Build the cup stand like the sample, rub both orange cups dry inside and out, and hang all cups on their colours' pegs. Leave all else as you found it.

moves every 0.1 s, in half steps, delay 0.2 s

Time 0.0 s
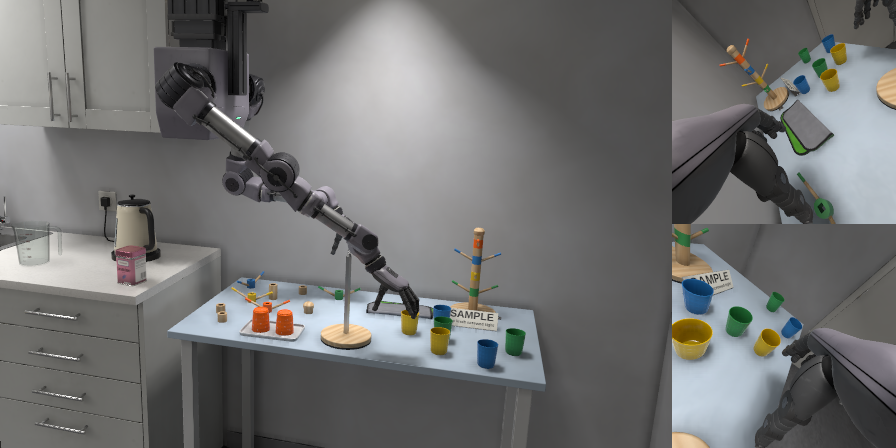C513 R543663667500600500597500475096t515488623i526605624m505606625r484606622l460602603e459562655 L511650771500600500403500525096t515512623i526395624m505394625r484394622l460398603e408589788

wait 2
R500504493499502498500
R501508483498504494500e489512498
R499514472495504489500e485518495
R498516463495506484500e476526496
R495518456494508480500e465536494
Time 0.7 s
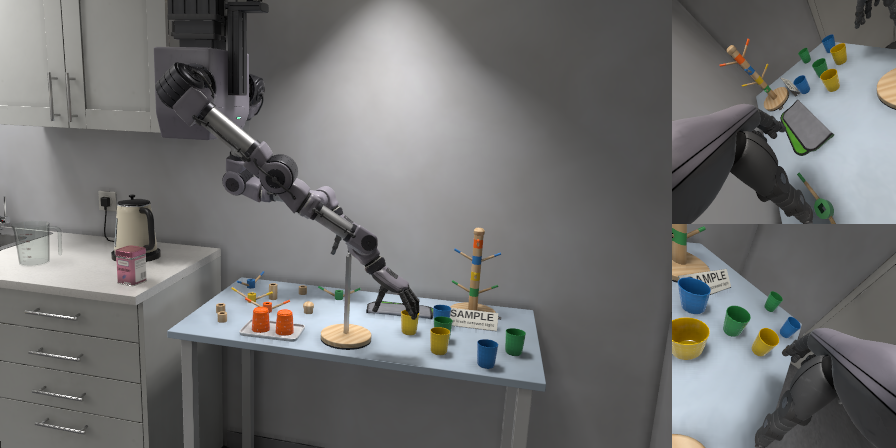C513 R543664665503600499596497474096t515488623i526605624m505606625r484606622l460602603e457564654 L511650771500600500403500525096t515512623i526395624m505394625r484394622l460398603e408589788

R491520446492508477500e455544493
R486520438493506474500
R479518435491504472500
R470516431492500469500
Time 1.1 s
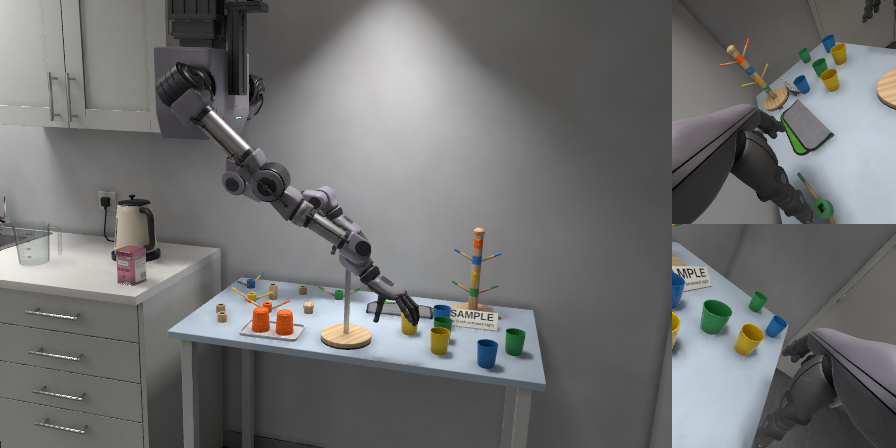C513 R543668654517598494593482469096t515488623i526605624m505606625r484606622l460602603e448572653 L511650771500600500403500525096t515512623i526395624m505394625r484394622l460398603e408589788

R459510434492496469500
R445506433493492471500
R435502440494488476500
R422496446496484479500e392546496
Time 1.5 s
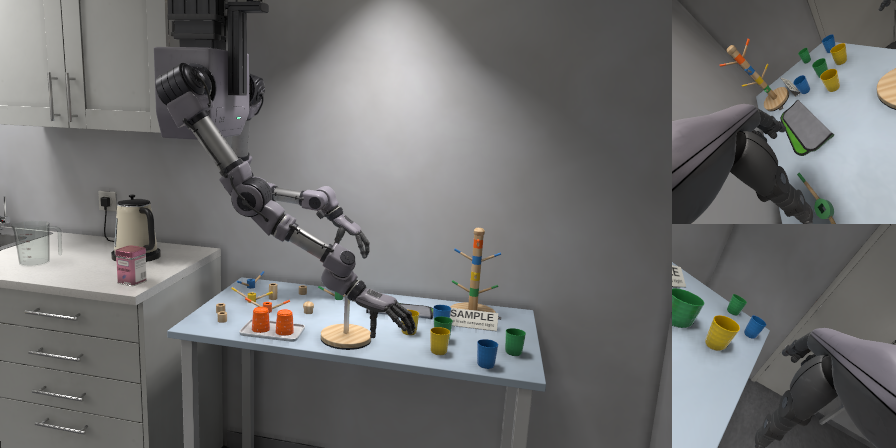C513 R537670640537592489588461472096t515488623i526605624m505606625r484606622l460602603e432583651 L511650771500600500403500525096t515512623i526395624m505394625r484394622l460398603e408589788

R410492453496480483500e387540502
R399488463496478491500
R392484465494478499500
R385480470495478508500
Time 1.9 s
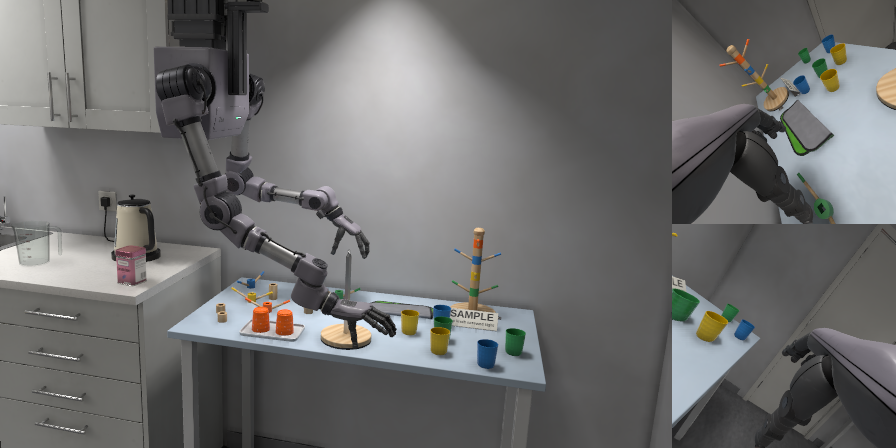C513 R521670630551586493585449484096t515488623i526605624m505606625r484606622l460602603e410592650 L511650771500600500403500525096t515512623i526395624m505394625r484394622l460398603e408589788

R381476475497480514500
R378472477495482518500
R379466476493488522500
R388462478492492524500
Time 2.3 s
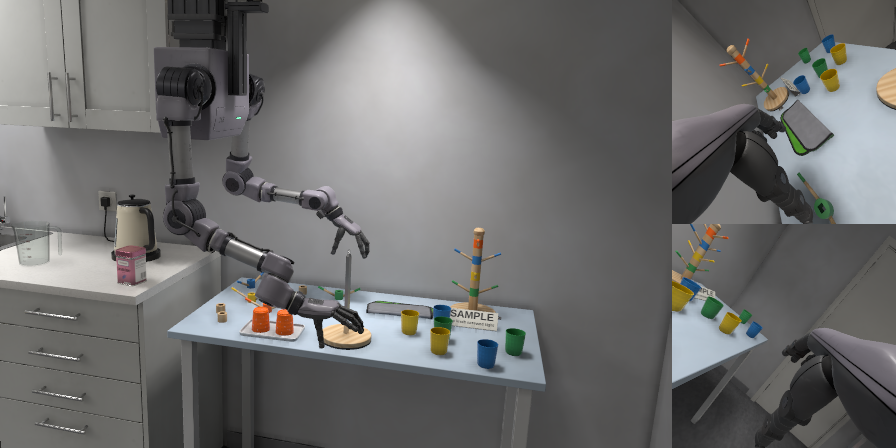C513 R496665624546589498589454499096t515488623i526605624m505606625r484606622l460602603e384593649 L511650771500600500403500525096t515512623i526395624m505394625r484394622l460398603e408589788

R395456478492498524500
R402450478491502523500
R409446478490506521500
R422446479489508519500
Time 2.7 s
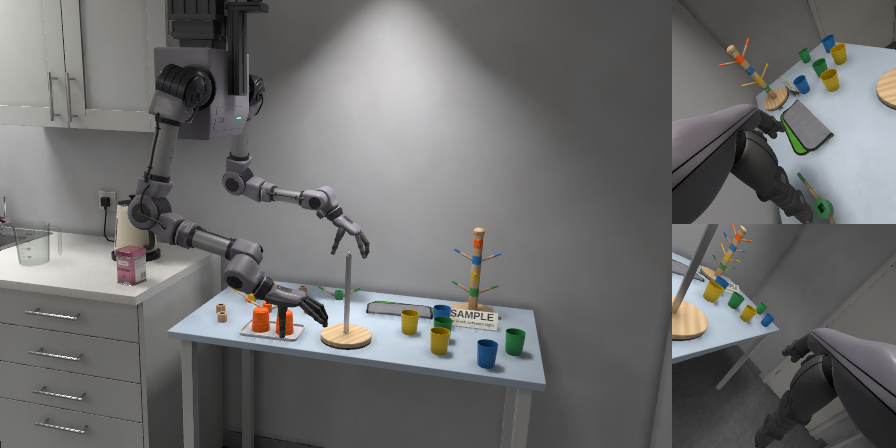C513 R473657619530595494595470506096t515488623i526605624m505606625r484606622l460602603e363588648 L511650771500600500403500525096t515512623i526395624m505394625r484394622l460398603e408589788

R431446483488508515500
R445450486490508511500
R456456488491510508500
R467462490493508507500
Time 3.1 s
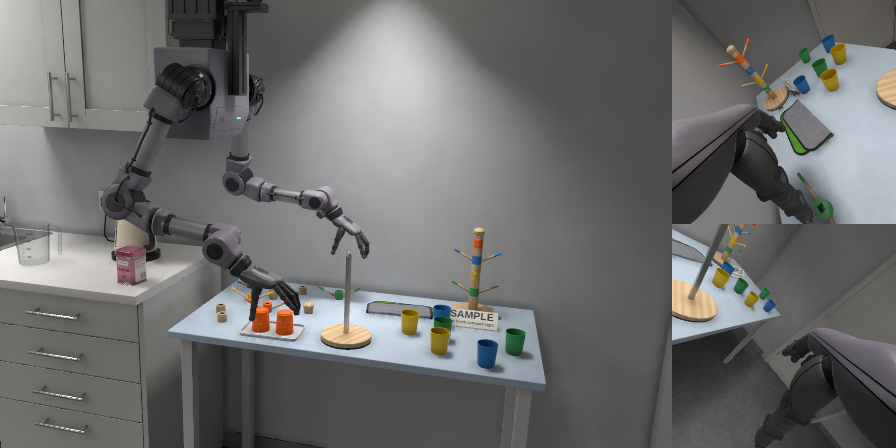C513 R456646615518597485598482503096t515488623i526605624m505606625r484606622l460602603e349582647 L511650771500600500403500525096t515512623i526395624m505394625r484394622l460398603e408589788

R477474494493506504500
R486484497497504502500
R494492499
hold
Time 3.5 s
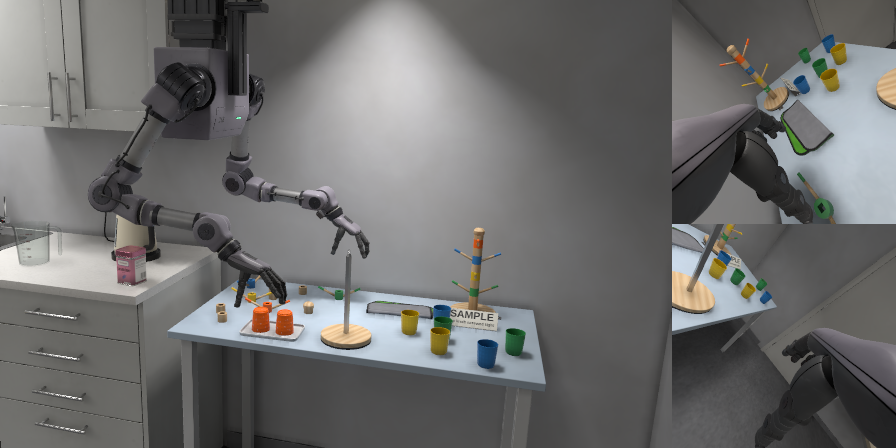C513 R449639613513597479599487498096t515488623i526605624m505606625r484606622l460602603e344579647 L511650771500600500403500525096t515512623i526395624m505394625r484394622l460398603e408589788

hold
hold
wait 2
Lr501516501l501505502
Lr504544492l506528506
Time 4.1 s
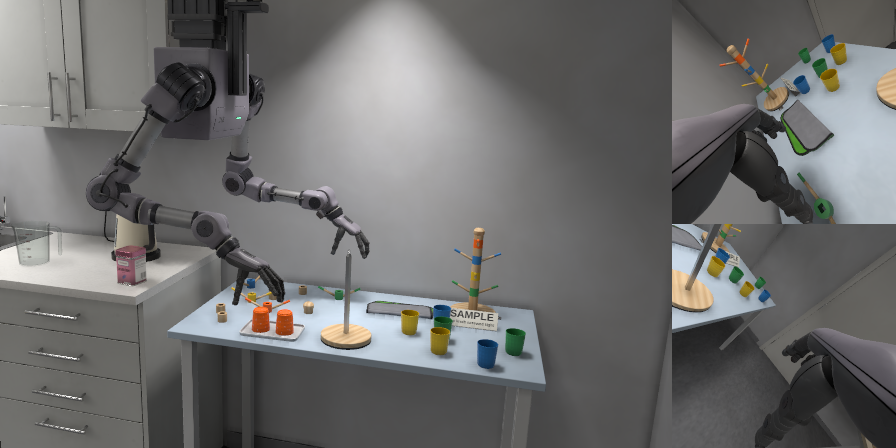C513 R449638613512597479599487497096t515488623i526605624m505606625r484606622l460602603e344578646 L511650771500600500403500525096t515512623i526395624m505394625r484394622l460398603e408589788

Lr505562465l512557491
Lr503549447l512559462
Ll506535453
Ll501509467
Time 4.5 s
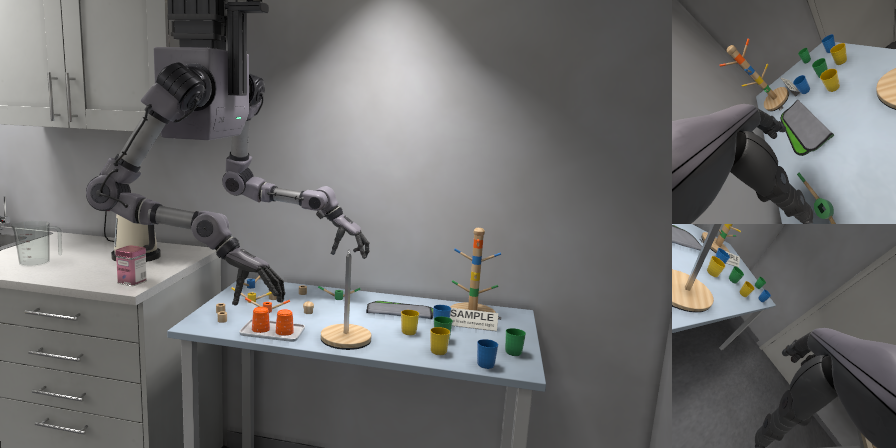C513 R449638613512597479599487497096t515488623i526605624m505606625r484606622l460602603e344578646 L511650771500600500403500525096t515512623i526395624m505394625r489456591l472454596e408589788

Lr500501493l499498487
Lr500500496l500500495
Ll500500497
Rr501484501l501495502 Lr500499498
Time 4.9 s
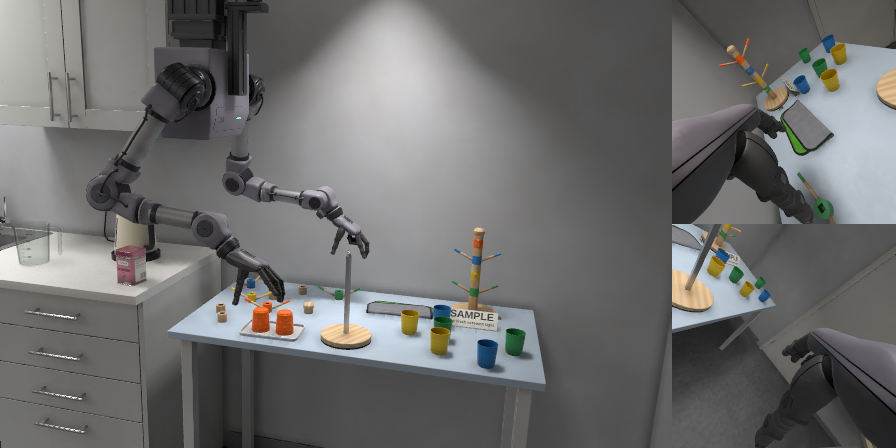C513 R449638613512597479599487497096t515488623i526605624m505606625r484606622l460602603e344578646 L511650771500600500403500525096t515512623i526395624m505394625r489461568l473462561e408589788

Rr504456492l506472506
Rr505438465l512443491
Rr503451447l512441462
Rl506465453
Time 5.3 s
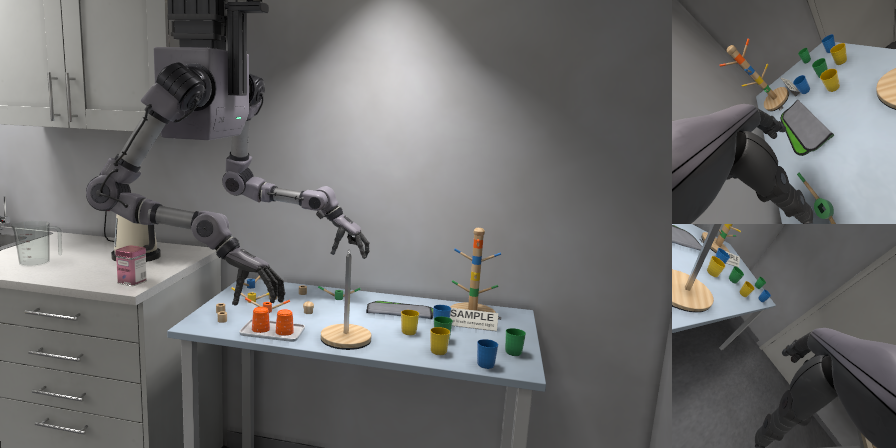C513 R449638613512597479599487497096t515488623i526605624m505606625r488563613l466573609e344578646 L511650771500600500403500525096t515512623i526395624m505394625r489460566l473462560e408589788

Rl501491467
Rr500499493l499502487
Rr500500496l500500495 Lt500499500i500501500m500501500
L500486500t500496501i500504501m500504500
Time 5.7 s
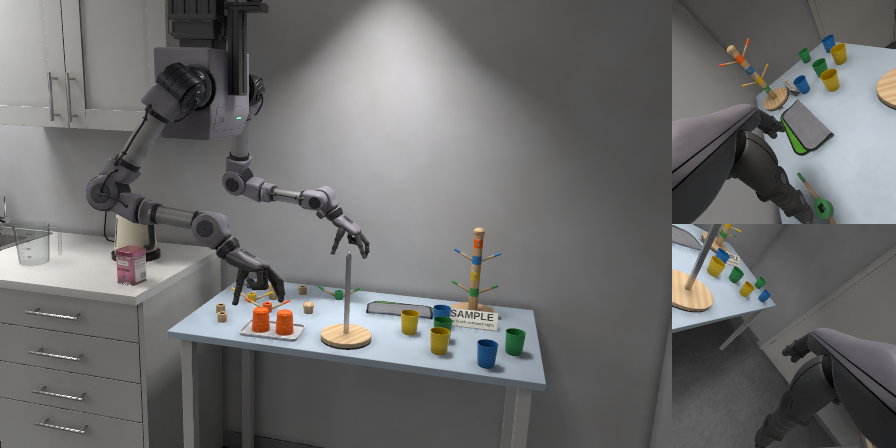C513 R449638613512597479599487497096t515488623i526605624m505606625r489539569l473538563e344578646 L511650771500600500403500525096t515512623i526395624m505394625r489460566l473462560e408589788

Rr500501498 L500470500t500493501i499507501m500508500
L500462500t500490501i499509501m500510500
L502466499t500489501i499511500m500511500
L501470497t500489500i499511500m500511500
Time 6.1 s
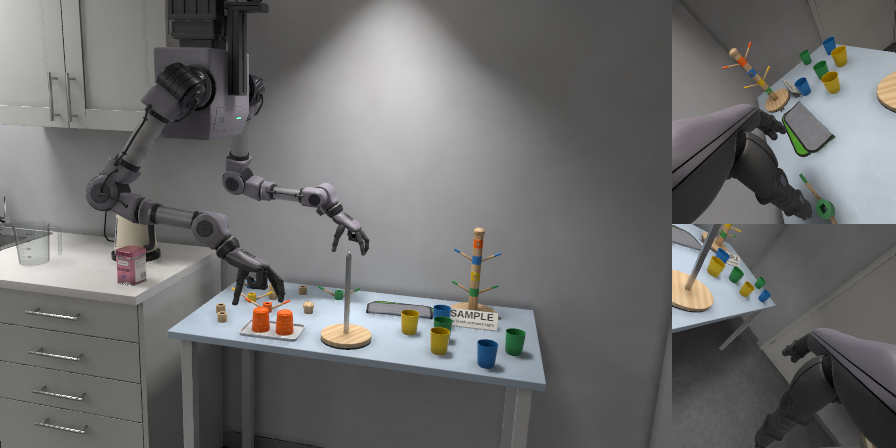C513 R449638613512597479599487497096t515488623i526605624m505606625r489540566l473537559e344578646 L511645771500600500403500525089t515505624i525402626m505401625r489460566l473462560e408588790

L502476499t500489500i499510500m500511500
L500486500t500489500i499510500m500511500
L500494500t500497500i500501500m500503500
Lt500488499i500505499m500505499r500500499l500500499
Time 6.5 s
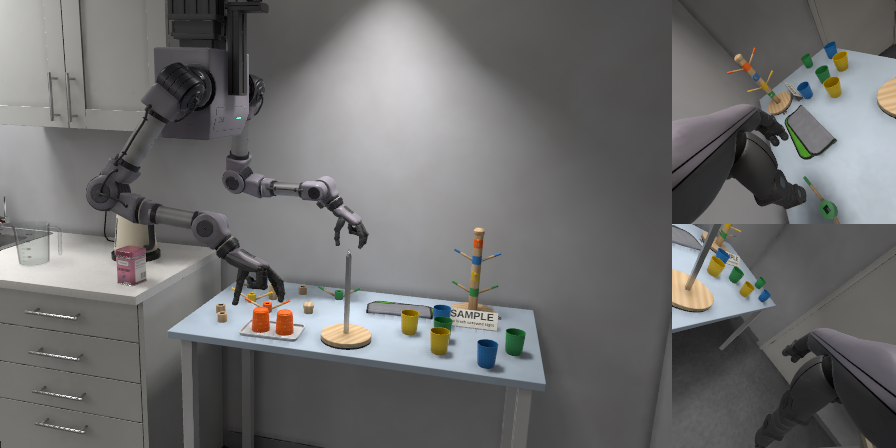C513 R449638613512597479599487497096t515488623i526605624m505606625r489540566l473537559e344578646 L511640771500600500403500525062t515492624i524415626m505415625r489460566l473462560e408587792

Lt500499500i500501500m500502500r500500501l500500499
Lt500497500i500504500m500505500r500500501l500501500
Lt500495500i500504500m500503500r500500501l500500501 B500498502
Lt501481497i499510499m500508498r500500497l500500498 B501492511
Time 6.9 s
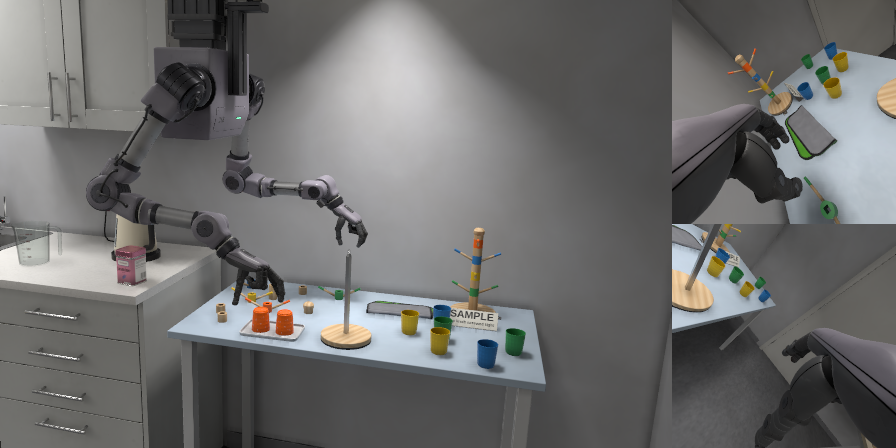C513 R449638613512597479599487497096t515488623i526605624m505606625r489540566l473537559e344578646 L511640771500600500403500525053t515487624i524418625m505419625r489460566l473463559e408587792

Lt500499500i500501500m500501500r500500499l500499500 B503483526
Li500499500 B505473541
Ll500500501 B507463554
Lr500500501 B509456565
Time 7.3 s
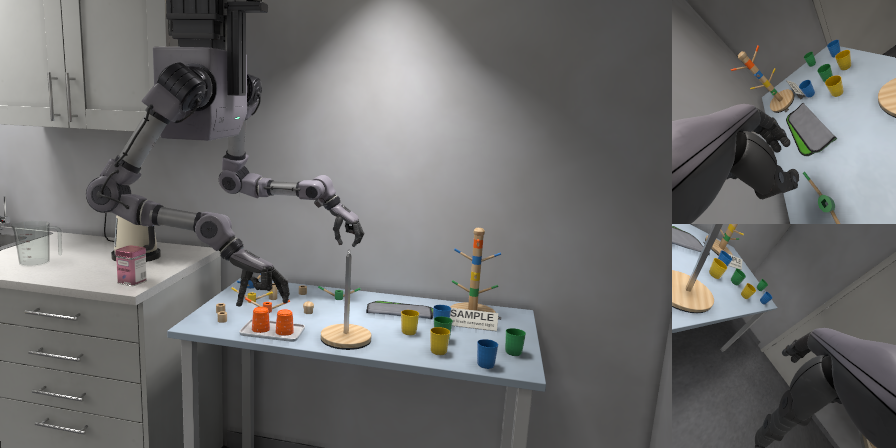C513 R455638610514597480599487504096t515488623i526605624m505606625r489540566l473537559e348578637 L506640772500600500402500518043t515480624i523423625m505423625r489460565l473462559e402587786

B510452571
B510449576
B510449576
B510452571
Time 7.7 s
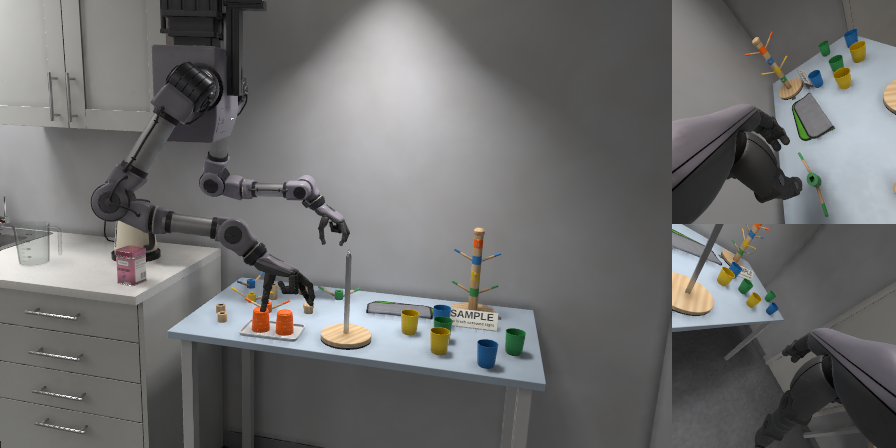C513 R474638604517597483596487524096t515488623i526605624m505606625r489540566l473537559e363579609 L491640773500600500400500498048t515484624i523421625m505422625r489460566l473462559e386587766

B509458563
B507464555
B505473541
B503484524
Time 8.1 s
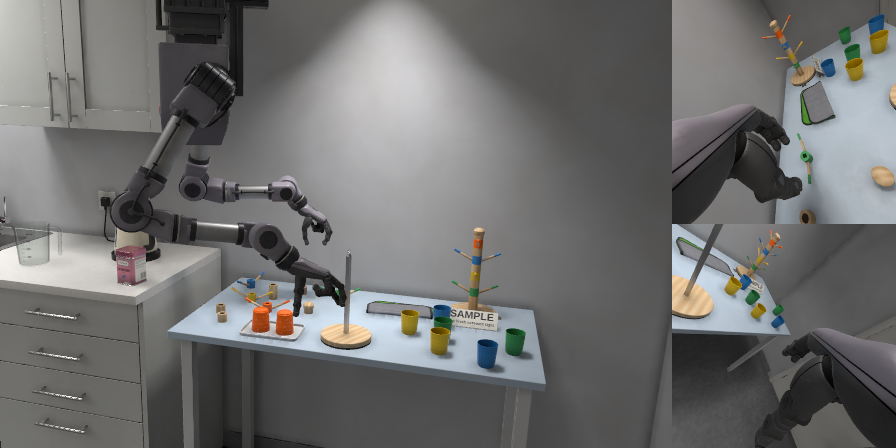C513 R492638602520597487590487541096t515488623i526605624m505606625r489540566l473537559e383579586 L478640771500600500402500479048t515485624i523421625m505422625r489460566l473462559e376587744

B501493510
hold
hold
hold
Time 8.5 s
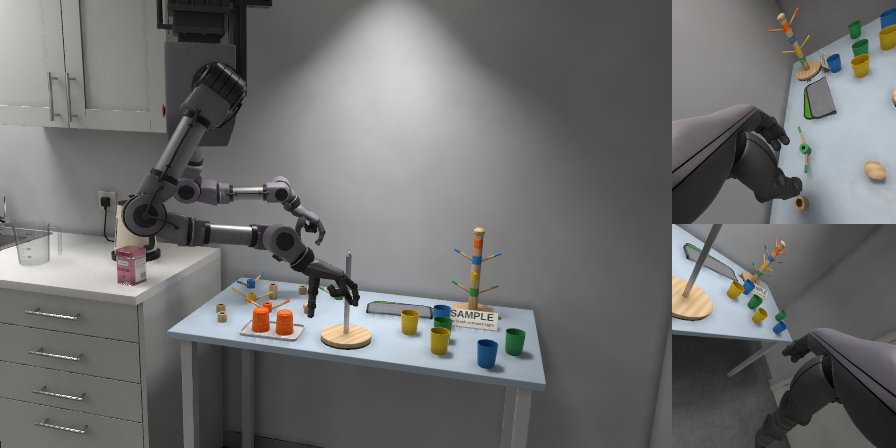C513 R496638602521597488588487545096t515488623i526605624m505606625r489540566l473537559e388578581 L474640770500600500403500475048t515485624i523421625m505422625r489460566l473462559e374587739

hold
hold
L500502500
R500508500e500508500 L500508500e500508500
R500522500e500522500 L500522500e500522500
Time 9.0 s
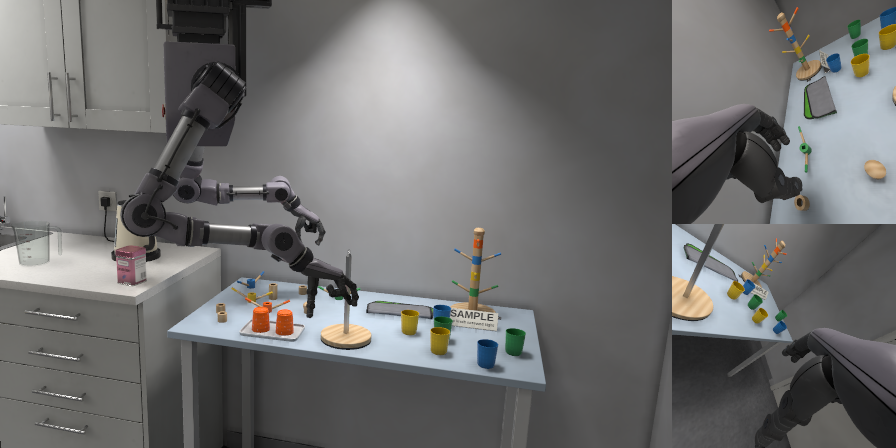C513 R496638602521597488588487545096t515488623i526605624m505606625r489540566l473537559e388578581 L474640771500600500403500475048t515485624i523421625m505422625r489460566l473462559e374587739

R500538500e500536500 L500536500e500536500
R500550500e501544502 L500550500e501544497
R500552500e501546504 L500552500e501544497
R500548500e501544502 L500548500e502544499
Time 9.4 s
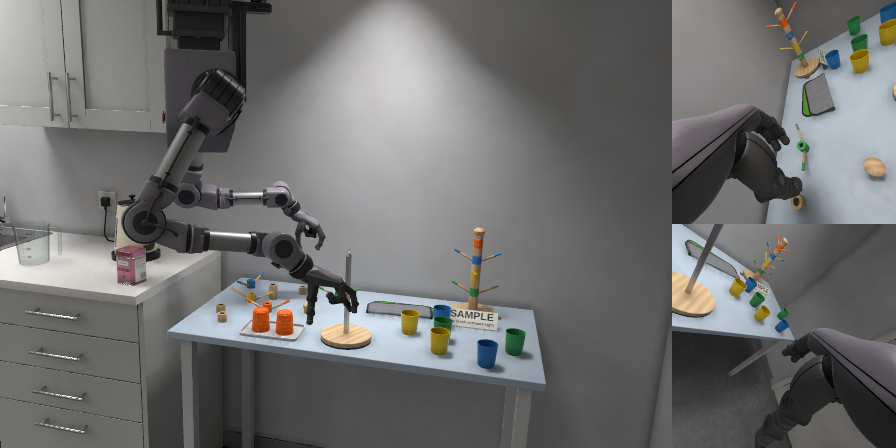C513 R496645602521597488588487545096t515488623i526605624m505606625r489540566l473537559e388585581 L474647770500600500403500475048t515485624i523421625m505422625r489460566l473462559e374594739

R500540500e500542500 L500540500e500542500
R500542500e500544500 L500544500e500544500
R500544500e500544500 L500544500e500544500
R500542500e500542500 L500542500e500542500
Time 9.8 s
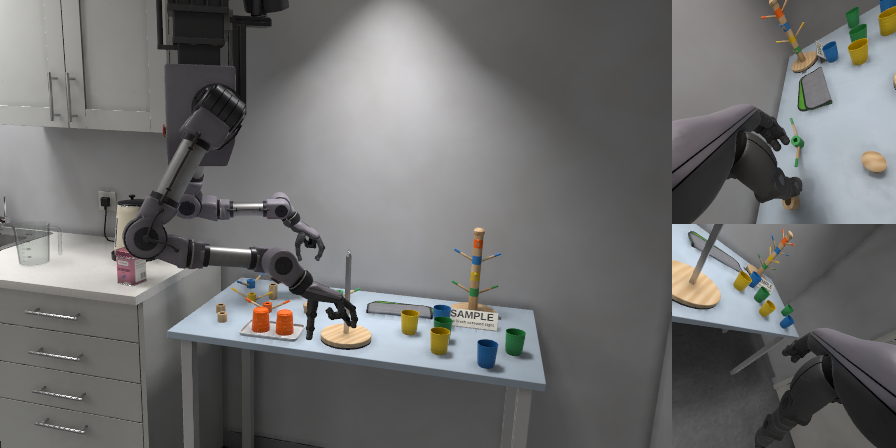C513 R496655602521597488588487545096t515488623i526605624m505606625r489540566l473537559e388594582 L474657770500600500403500475048t515485624i523421625m505422625r489460566l473462559e374603739

R500542500e500544500 L500542500e500542500
R500542500e500544500 L500544500e500544500
R500542500e500544500 L500542500e500544500
R500534500e499542496 L500532500e498542504
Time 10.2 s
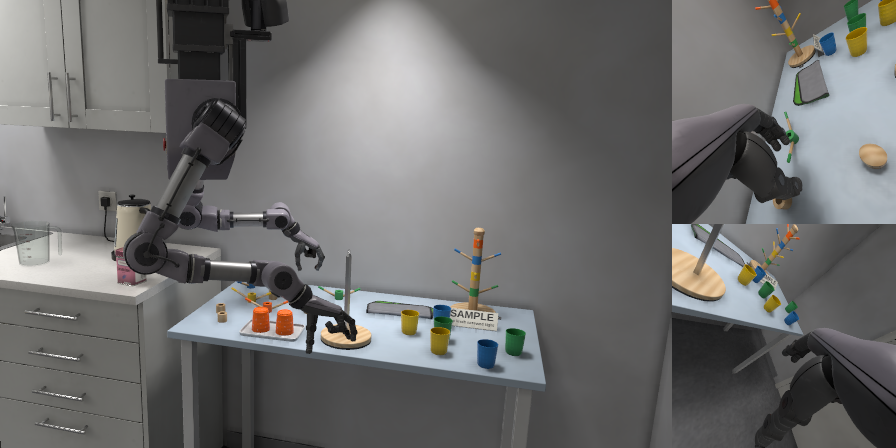C513 R496664602521597488588487545096t515488623i526605624m505606625r489540566l473537559e388603582 L474666770500600500403500475048t515485624i523421625m505422625r489460566l473462559e374612738

R500518500e499530496 L500518500e498530504
L500504500
hold
hold
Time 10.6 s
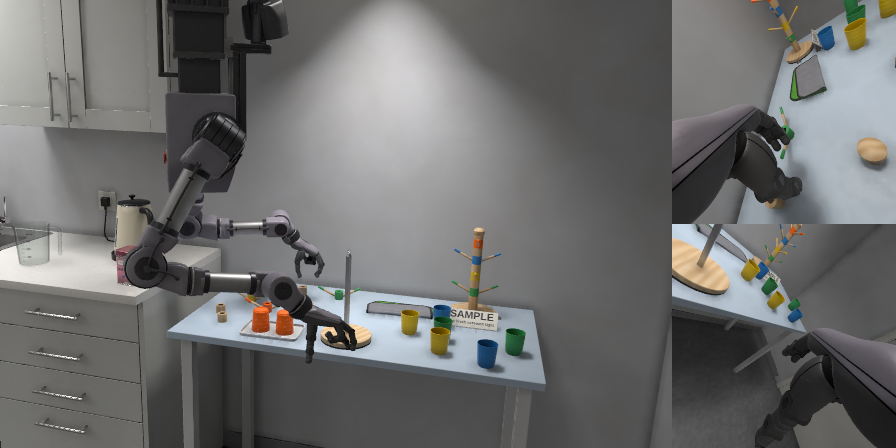C513 R496668602521597488588487545096t515488623i526605624m505606625r489540566l473537559e388609581 L474670770500600500403500475048t515485624i523421625m505422625r489460566l473462559e374618739

hold
L498500501498502501500
L492496510493510504500
L483492518487520509500
L473490525480530510500
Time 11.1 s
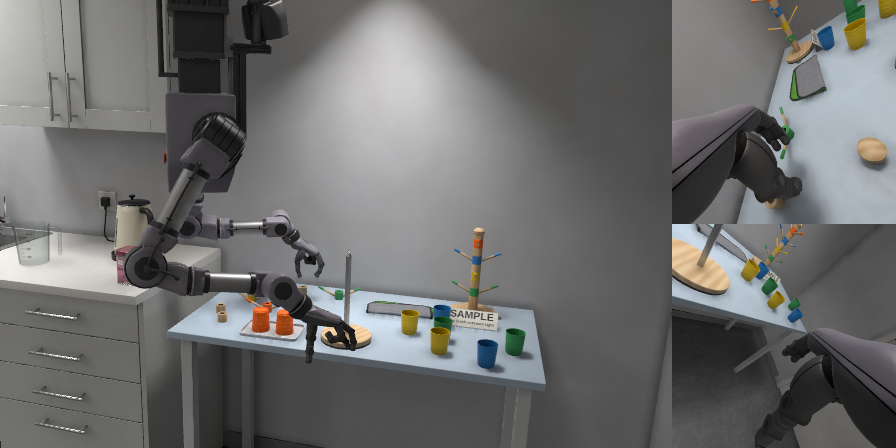C513 R496668602521597488588487545096t515488623i526605624m505606625r489540566l473537559e388609581 L474670770500600499403499476048t515485624i523421625m505422625r489460566l473462559e373617742

L466492525474536512500
L455498522470542512500
L445502522467542512500
L430510521466540506500
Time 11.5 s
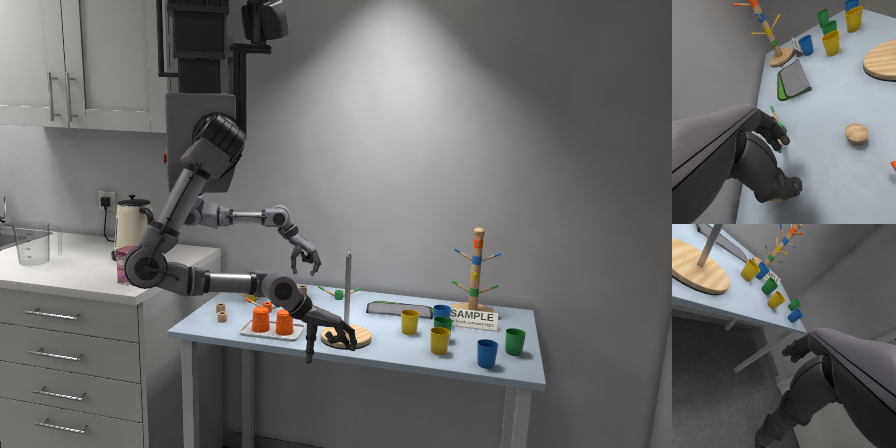C513 R496668602521597488588487545096t515488623i526605624m505606625r489540566l473537559e388609581 L468668775490598486401490499048t515485624i523421625m505422625r489460566l473462559e371605765

L422516522464534500500
L425518520468524495500
L431518519473516491500
L448516512482510490500
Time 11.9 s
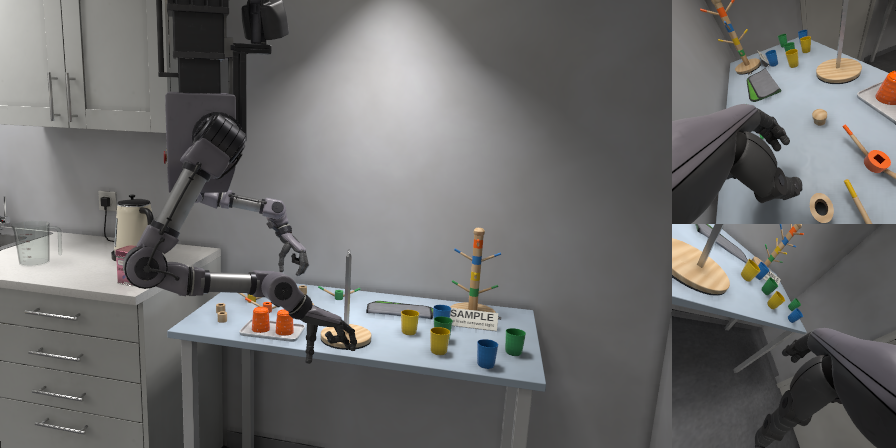C513 R496668602521597488588487545096t515488623i526605624m505606625r489540566l473537559e388609581 L453670778481593467405491528048t515485624i523421625m505422625r489460566l473462559e369590781

L465512508488504493500
L482506505
hold
L498500501
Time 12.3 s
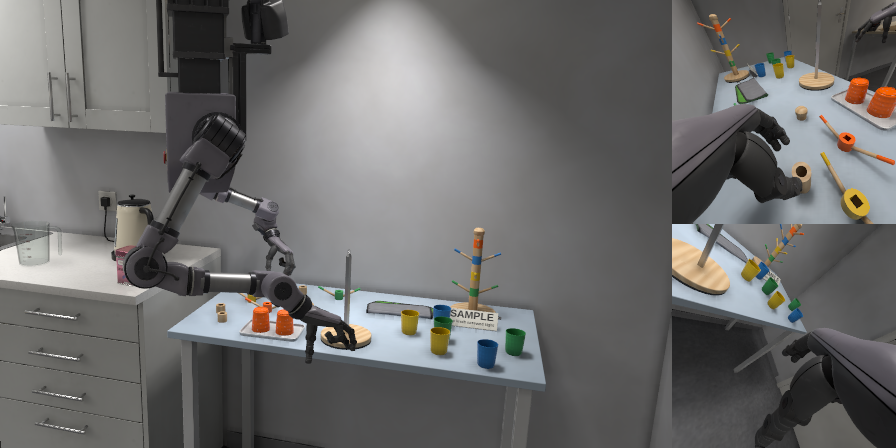C513 R496668602521597488588487545096t515488623i526605624m505606625r489540566l473537559e388609581 L444673780484589458406500534048t515485624i523421625m505422625r489460566l473462559e368586784

hold
hold
L501516494500502500500
L502532489
L502544484
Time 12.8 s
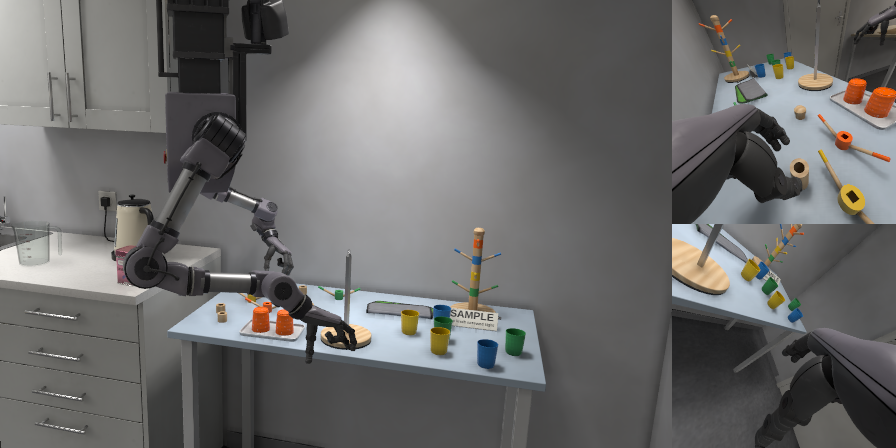C513 R496668602521597488588487545096t515488623i526605624m505606625r489540566l473537559e388609581 L443674780484589458406500535048t515485624i523421625m505422625r489460566l473462559e368587783

L499546484
L498544487500502500500
L498538487
L499526491
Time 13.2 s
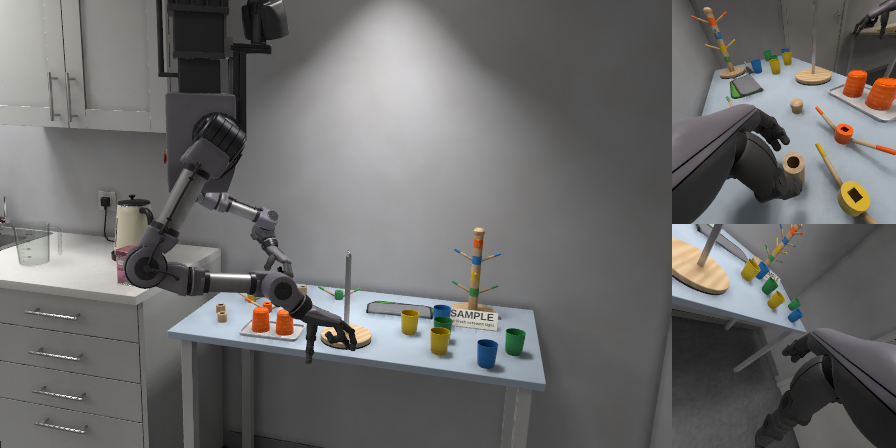C513 R496668602521597488588487545096t515488623i526605624m505606625r489540566l473537559e388609581 L443684777484589457407500536048t515485624i523421625m505422625r489460566l473462559e371596776

L499518496
L500508500
hold
hold
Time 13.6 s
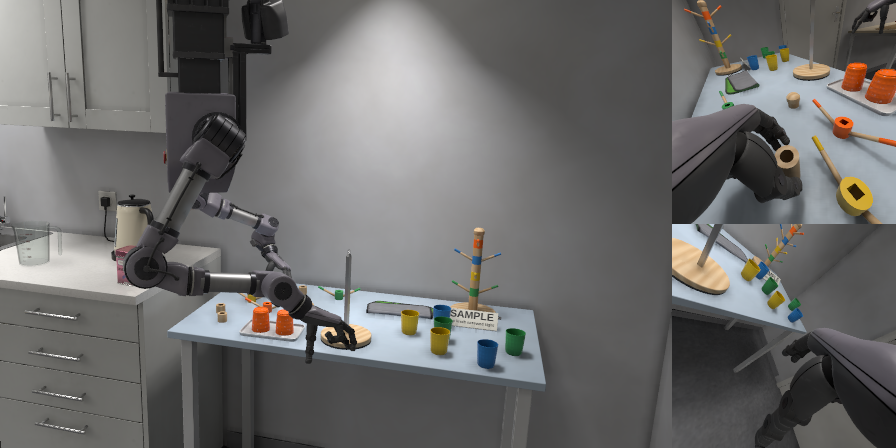C513 R496668602521597488588487545096t515488623i526605624m505606625r489540566l473537559e388609581 L443687776484589457407500536048t515485624i523421625m505422625r489460566l473462559e373600773

Lt500498500i500502500m500501500
L499502498t500494500i500505500m500505500
L499504498
L499506498t500495500i500505500m500505500
L500504500t500496500i500505500m500505500
L500504500t500496500m500505500
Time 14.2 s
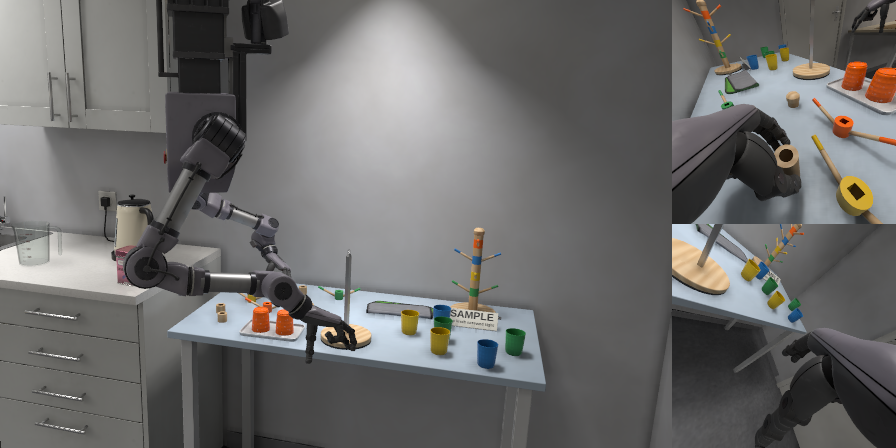C513 R496668602521597488588487545096t515488623i526605624m505606625r489540566l473537559e388609581 L443688776484589457407500536039t515480624i523426625m505426625r489460566l473462559e373600772

Lt500496500i500505500m500505500
Lt500496500i500505500m500505500
Lt500495500m500505500
Lt500495500i500505500m500505500
